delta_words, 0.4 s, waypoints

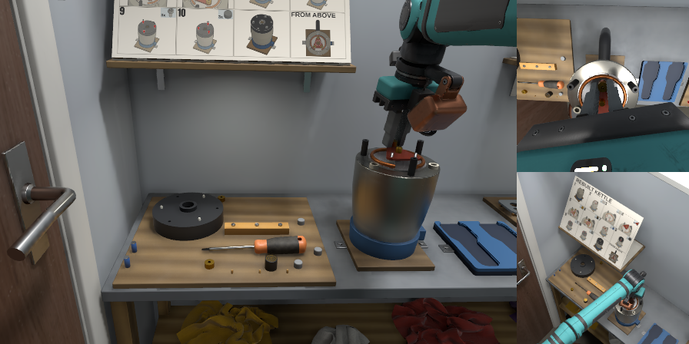R 269 226 683, -5 98 17, 95 0 30, 16. Base. Camera 451, 1 41 91, 100 -3 0

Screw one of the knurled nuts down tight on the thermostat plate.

R right 0 cw 10 open 15 B500500500
